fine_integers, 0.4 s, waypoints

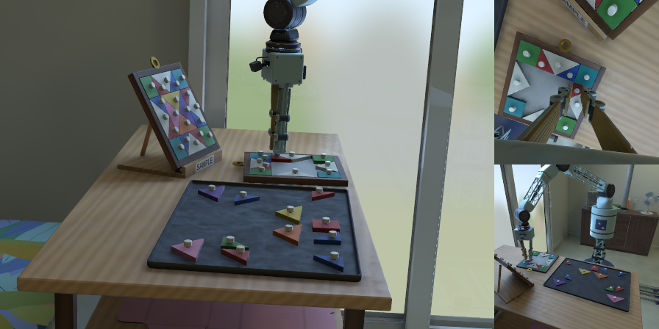R 866 -442 818, 0 0 -100, 28 -96 0, 25. Camera 863 1669 1293, 4 -97 -25, -100 -5 4
86623,-44206,81850,31091,4408,17,2474

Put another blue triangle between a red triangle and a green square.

85788,-38978,84383,31102,4409,-20,2474
